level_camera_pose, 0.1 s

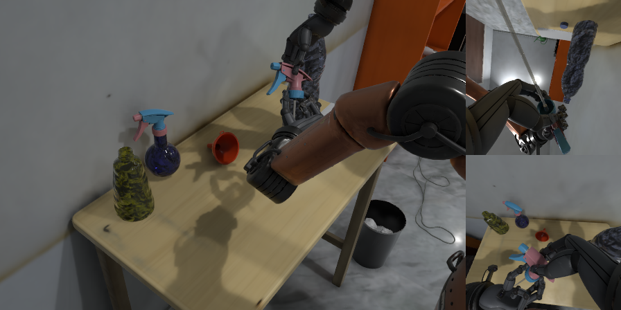R 127 393 750, -27 69 -68, -45 54 72, 13, tips 13 27 106, 17 52 107, 2 52 107, -10 69 102. L 135 439 724, -20 -38 90, -91 -27 -31, 25, tips 11 -19 104, 20 -56 105, 5 -59 105, -8 -36 46. Camera 1421, 2 63 77, 100 -3 0
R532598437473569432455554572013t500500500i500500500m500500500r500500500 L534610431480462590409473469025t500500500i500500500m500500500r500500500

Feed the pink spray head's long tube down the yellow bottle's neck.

R532598437474568432455554571000t502521493i500487496m501488495 L534610431480462590409472469029t500504500i500497500m501497500
